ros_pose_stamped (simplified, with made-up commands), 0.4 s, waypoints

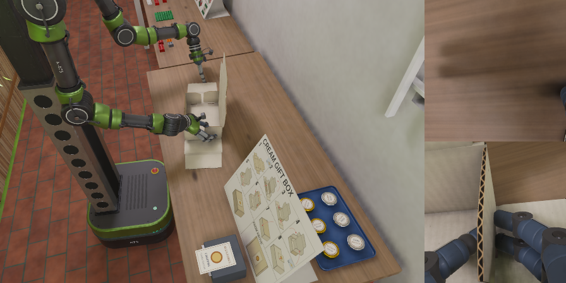R 504 -133 25, 72 -5 -69, -9 -100 -1, 0, tips 0 -10 144, 12 6 147, -12 4 145. L 515 352 34, 23 21 -95, -9 -97 -24, 126, tips 0 72 147, 12 -74 147, -12 -74 146. Base. Camera 427 -1092 1052, 5 67 -74, 99 -12 -4
right_pose: {position: {x: 0.5041, y: -0.1325, z: 0.0247}, orientation: {x: 0.917, y: -0.044, z: 0.395, w: 0.011}}
right_gripper: {position: 0.0000}
right_thumb: {thumb_x: 0.0000, thumb_y: -0.0099, thumb_z: 0.1440}
right_index: {index_x: 0.0115, index_y: 0.0057, index_z: 0.1468}
right_middle: {middle_x: -0.0115, middle_y: 0.0044, middle_z: 0.1448}
left_pose: {position: {x: 0.5148, y: 0.3522, z: 0.0340}, orientation: {x: -0.986, y: 0.060, z: -0.111, w: 0.113}}
left_gripper: {position: 0.1261}
left_thumb: {thumb_x: 0.0000, thumb_y: 0.0715, thumb_z: 0.1469}
left_index: {index_x: 0.0115, index_y: -0.0740, index_z: 0.1466}
left_middle: {middle_x: -0.0115, middle_y: -0.0741, middle_z: 0.1464}
base: {forward: 0.0000, left: 0.0000, turn_left: 0.000}

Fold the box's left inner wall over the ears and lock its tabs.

right_pose: {position: {x: 0.5001, y: -0.1319, z: 0.0155}, orientation: {x: 0.918, y: -0.044, z: 0.393, w: 0.009}}
right_thumb: {thumb_x: 0.0000, thumb_y: 0.0021, thumb_z: 0.1385}
right_index: {index_x: 0.0115, index_y: -0.0058, index_z: 0.1409}
right_middle: {middle_x: -0.0115, middle_y: -0.0046, middle_z: 0.1415}
left_pose: {position: {x: 0.5141, y: 0.3432, z: 0.0576}, orientation: {x: -0.993, y: 0.050, z: -0.107, w: 0.027}}
left_thumb: {thumb_x: 0.0000, thumb_y: 0.0786, thumb_z: 0.1440}
left_index: {index_x: 0.0115, index_y: -0.0739, index_z: 0.1466}
left_middle: {middle_x: -0.0115, middle_y: -0.0741, middle_z: 0.1465}
base: {forward: 0.0001, left: -0.0001, turn_left: 0.000}
